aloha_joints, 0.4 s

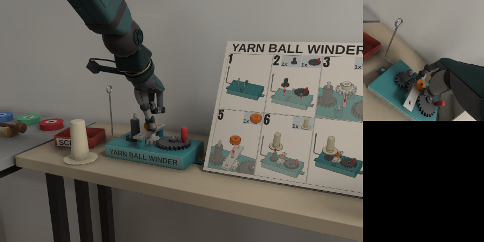R joints 13 31 102 10 0, 653 -126 819, 0 0 -100, 97 -23 0, 2, tips 0 35 124, 30 60 125, 7 45 70. Torso joints 479. Base. Camera -150 -388 1062, 94 22 -27, 22 -97 -2
[0.235, 0.537, 1.778, 0.180, -0.003, 0.02, 0.000, 0.035, 0.124, 0.030, 0.060, 0.125, 0.007, 0.045, 0.070, 0.479, 0.000, 0.000, 0.000]

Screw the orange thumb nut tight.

[0.235, 0.536, 1.779, 0.180, -0.003, 0.00, 0.013, 0.041, 0.122, 0.022, 0.054, 0.122, 0.007, 0.045, 0.069, 0.479, 0.000, 0.000, 0.000]
